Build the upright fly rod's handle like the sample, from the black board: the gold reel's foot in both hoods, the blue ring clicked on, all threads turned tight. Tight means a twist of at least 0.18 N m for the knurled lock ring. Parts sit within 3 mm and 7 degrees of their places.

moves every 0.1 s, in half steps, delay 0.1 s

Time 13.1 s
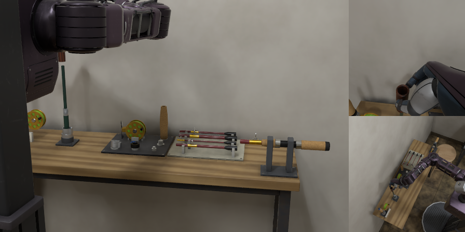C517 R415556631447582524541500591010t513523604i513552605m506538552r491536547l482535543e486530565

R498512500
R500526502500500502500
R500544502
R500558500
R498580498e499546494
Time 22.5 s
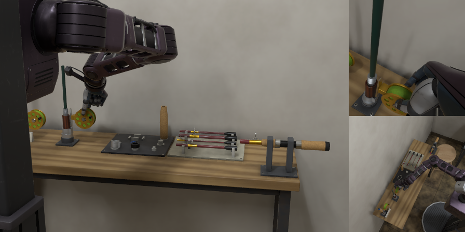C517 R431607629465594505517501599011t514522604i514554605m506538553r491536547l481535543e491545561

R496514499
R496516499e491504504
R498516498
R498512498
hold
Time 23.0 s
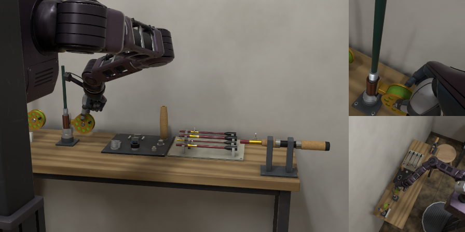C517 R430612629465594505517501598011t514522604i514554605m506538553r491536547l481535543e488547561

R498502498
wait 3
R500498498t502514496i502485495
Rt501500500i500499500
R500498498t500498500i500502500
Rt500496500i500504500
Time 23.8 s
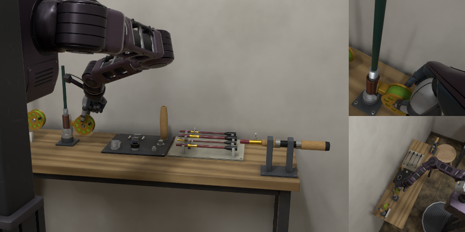C517 R430613629466594505517501598013t514521604i514555606m506538553r491536547l481535543e488548561

Rt499491500i500510500m500499502r500500501l500500501
R500496498t499490500i499512500m500500505r501497503l501497503
R502484498t499494500i499508500m500500505r500498505l500499503
R507470496m500500505r500499503l501499505
R526472488497498505500m500500504r500500502l500500504
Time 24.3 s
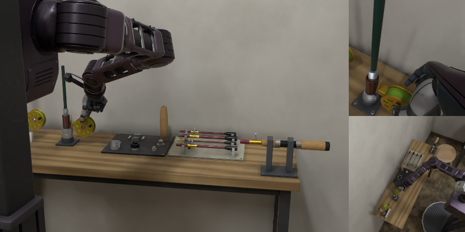C517 R430611629465594506517501598029t513511604i513567606m506537557r492534550l482533545e489547561

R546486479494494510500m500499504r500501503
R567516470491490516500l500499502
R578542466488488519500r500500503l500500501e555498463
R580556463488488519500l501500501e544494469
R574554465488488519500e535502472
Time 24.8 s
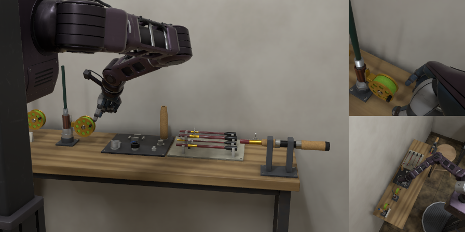C517 R443612623456590498511508599028t513511604i513567606m506536562r492535554l482533549e501544554

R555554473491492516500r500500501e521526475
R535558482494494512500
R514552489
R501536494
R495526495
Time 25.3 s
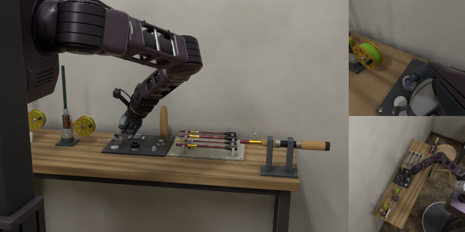C517 R456625618446583489503515599028t513511604i513566606m506536562r492534555l482533550e505551549

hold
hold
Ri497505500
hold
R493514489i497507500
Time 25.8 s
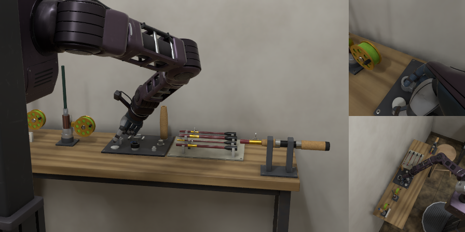C517 R456626618446583491503512599026t513511604i515563605m506536562r492534555l482533550e505552548

R494498491i496507501
R497486503498498498500i496507501
R500476527509496496500i496505500
R500482543519494494500i499501500
R496510544521492493500i501497500
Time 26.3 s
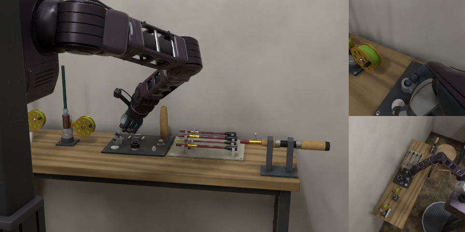C517 R456624620447584492502511599030t513511604i511571605m506536562r492534555l482533550e505551549

R493532532516494496500i502496500
R493536516508498498500
R495524503
hold
R498502498
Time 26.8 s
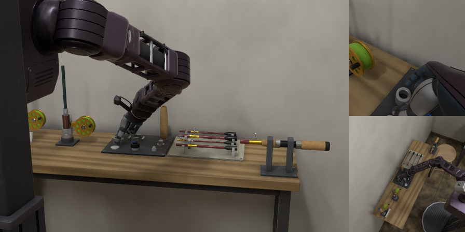C517 R456629627450586499498500600028t513511604i512568605m506536562r492534555l482533550e499559549

hold
hold
R498500500t500505500i500495500
R498502500
R498502500i500495500
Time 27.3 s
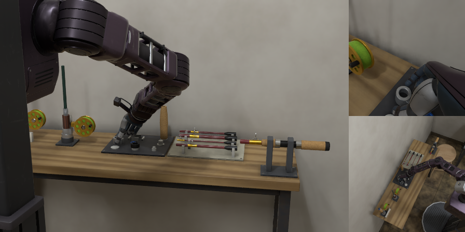C517 R456629627450586499499500600025t513513604i512565605m506536562r492534555l482533550e499560549

Rt500504500i500495500
Rt500504500i500495500
Rt500504500i500495500
Rt500504500i500495500
Rt500504500i500495500
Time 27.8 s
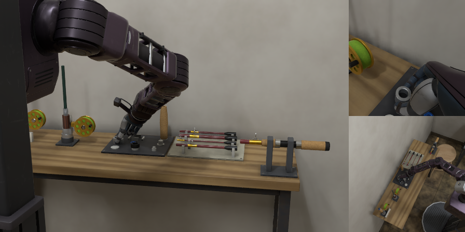C517 R456630627450586499499500600016t513519604i512558605m506536562r492534555l482533550e498561549

Rt500501500i500498500
R498496498t500506499i501493498m500500499r500500499
R498482498t501512497i502487496m500500498r500500497l500500498
R496464499t501517495i502484494m500500497
R486438501i502485495e519434518
R474420502t501517495i502484495m500500497r500500498l501500498e516414525
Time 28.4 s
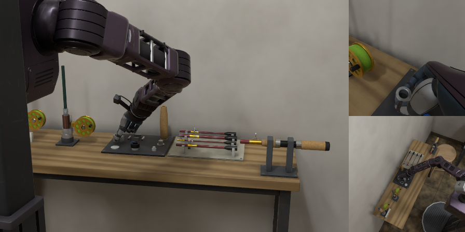C517 R456626627450586499499500600013t513520604i512555605m506536560r492534553l482533548e500557550

R460408503r500500498e510412524
R451404501i503484495m500500497r500500498l501500498e506426517
R447402502e503440512
R447400502m500500497r500500498l500500498e500446510
R447402502e494448512
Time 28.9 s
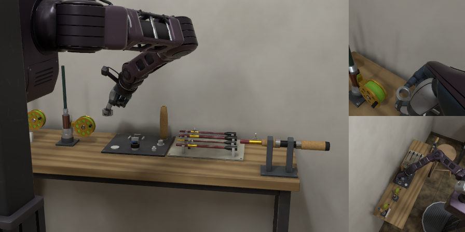C517 R446604629450587500499500600012t513521604i513556605m506536556r492534551l483533546e502538555

R447402502500498500500e487446515
R446402504t502516496m500501498r500501498l500501499e485444514
R446404504e480444513
R445404502e476448514
R445410502e474452512
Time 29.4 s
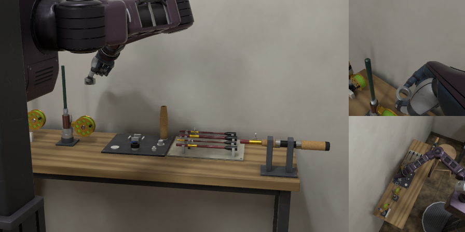C517 R433579630450587499498500600013t513521604i513556605m506537553r492535548l482534544e499524558

R435428505r499501499l500501499e459456520
R427454504
R435480505500498500500
R453496503
R476504501
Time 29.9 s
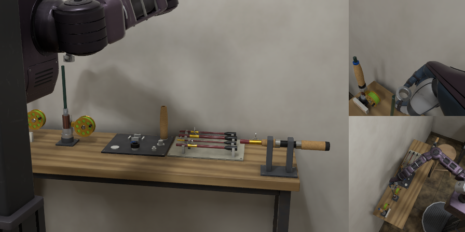C517 R418564631450587499498500600013t513521604i513556605m506537553r491535547l482535543e490515563

hold
R498500498
hold
hold
R496510499
R496520501498500500500
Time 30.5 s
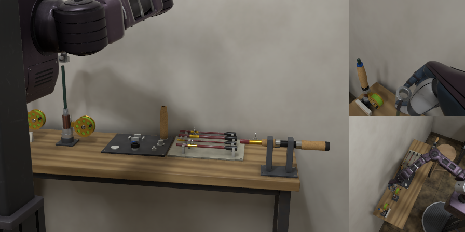C517 R415564631450586499497500600013t513521604i513556605m506537553r491535547l482535543e487515564

R496530501
R496538499
R498556498e495530505
R498574498e493540506
R498586498e491548506
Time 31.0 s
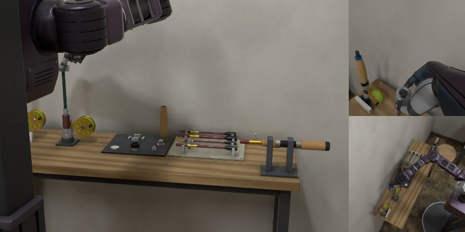C517 R414573632449586498497501600013t513521604i513556605m506537553r491535547l482535543e486521565

R498588498
R500586498500502498500t503516496r500501500
R500578498
R498560498
R498540498
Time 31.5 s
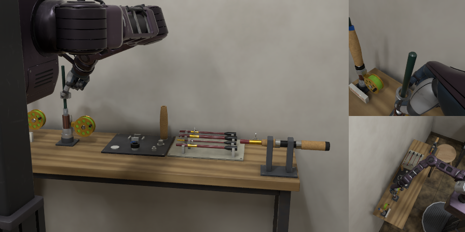C517 R415595632450587498498501600013t514521604i513556605m506537553r491536547l482535543e484535566

R498520498
hold
hold
hold
R500502498
R500506498
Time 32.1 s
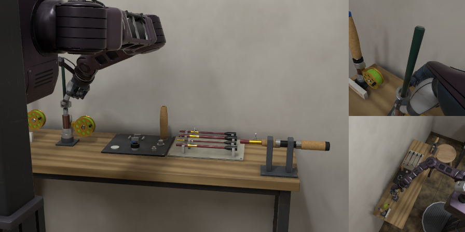C517 R414601632450587498498501600013t514521604i513556605m506537553r491536547l482535543e483539566

R499508496
R497510497
R498510498
R498510498
R500510498
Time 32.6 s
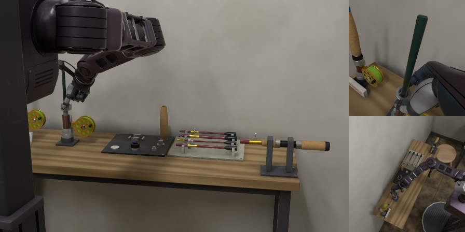C517 R414603632450587498498501600013t514521604i513556605m506537553r491536547l482535543e482541565

R498512498
R498512498
R498512498
R498510498t500516495
R498510498
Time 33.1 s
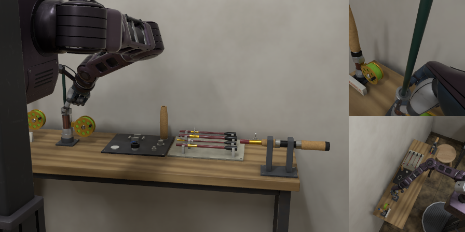C517 R414607632450587498498501600013t514521604i513556605m506537553r491536547l482535543e482543565

R498510498e494502501
R500512498e494502501
R498510498
R498512498
R498512498
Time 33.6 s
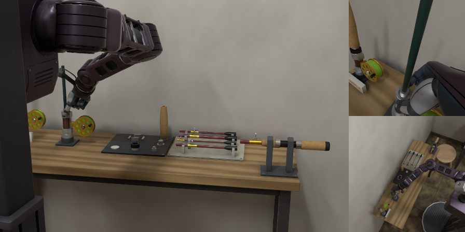C517 R414609632450586498498501600013t513521604i513556605m506537553r491536547l482535543e480544565

R498512498
R498508498
hold
R500504498
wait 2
R498504498500498500500
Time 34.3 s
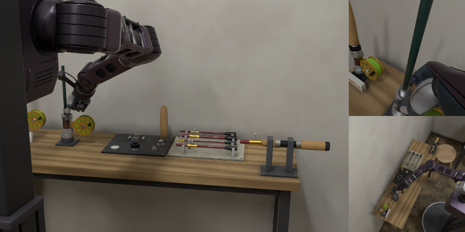C517 R414611632450586498498501600013t514521604i514556605m506537553r491536547l482535543e480546565

R498504500500494500500
R500504500500494500500
R500502498500494500500
hold
hold
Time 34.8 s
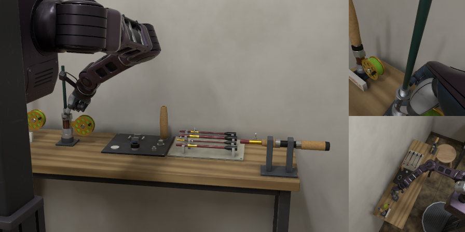C517 R415611632449586496494501600013t514521604i514556605m506537553r491536547l482535543e479544566

R498504498
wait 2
Rt500508498i500492498
R500504498t499500500i500499500
Rt500498500i500502500
Rt500496500i501504500
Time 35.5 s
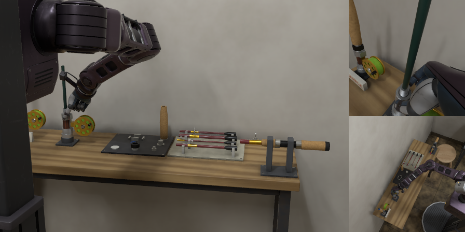C517 R415611632449586496493501600014t514521604i513556605m506537553r491536547l482535543e479544566

Rt500493500i501508500m500499502r500500501l500500501
R500496500t499493500i500508500m500500505r500500503l500500503
R508484500t499496500i499505500m499499507r500499504l500499503
R518472500r500498506l501498504
R536466494500502500500m500500504l500499503
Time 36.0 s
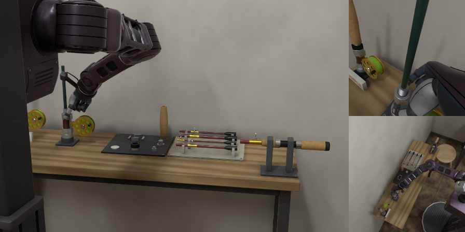C517 R415611632450586496493501600025t513513604i513565605m506537557r491536550l482535545e480543566

R555464489500504500500m500500503
R577478478500506500500r500500502l500500501e569478472
R589494467500510502500m500500501l501500501e579492459
R594506462500512502500
R593512460500512502500
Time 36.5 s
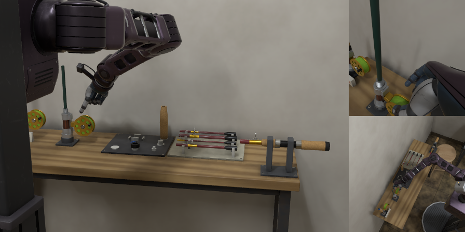C517 R431605628449586499498500600025t513513604i513565605m505536562r491534555l482533549e495539560

R594520462500512502500l500499501
R592528462500512502500
R588536463500512502500
R584542464500510500500
R582546465500510500500
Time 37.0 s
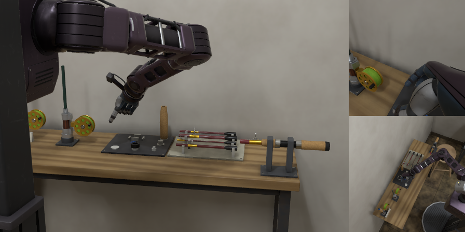C517 R456611619448585505509500600025t513513604i513565605m505536562r491534555l482533550e512544545

R575550468500510502500
R548556479500508502500
R520560489
R502548498
R496534499
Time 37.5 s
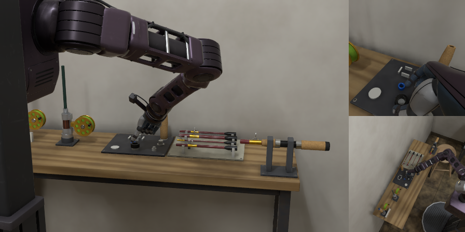C517 R471624613447584509516500599025t513513604i513565605m505536562r491534555l482532550e516551536

R496518499
hold
hold
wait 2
R498500500t500505500i500495500
R500500502
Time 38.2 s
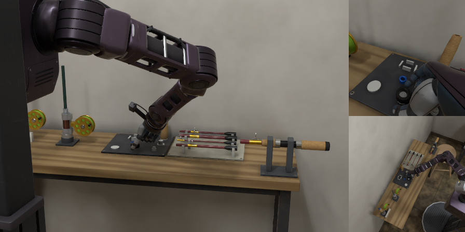C517 R471629613447585509516500599025t513513604i513565605m505536562r491534555l482532550e514555536

Ri500495500
Rt500504500i500495500
Ri500495500
Rt500503500i500495500
Rt499503500i500495500
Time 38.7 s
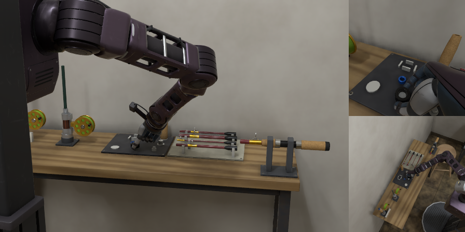C517 R471629613447585509516500599016t513519604i513558605m505536562r491534555l482532550e514554537

Rt499502500i500497500
Rt500507499i501493498m500500499r500500499l501500499
R498498498t501512497i502488496m500500497r500500497l501500498
R498484498t501513497i502487496
R494464501t501515496i501487496m500500497l501500498
